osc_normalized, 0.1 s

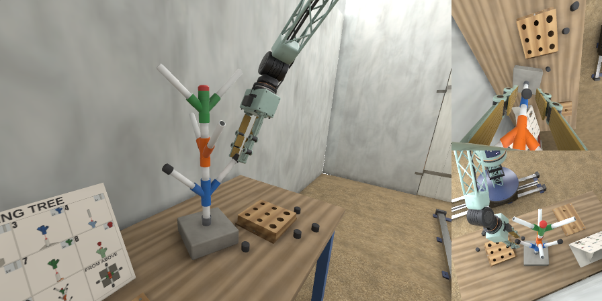R 962 -99 315, 15 37 -92, -93 37 0, 52. Camera 511 494 534, 63 -73 -27, -75 -66 1

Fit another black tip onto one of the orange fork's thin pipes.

[-0.012, -0.014, 0.031, 0.000, 0.000, 0.000, 0.41]
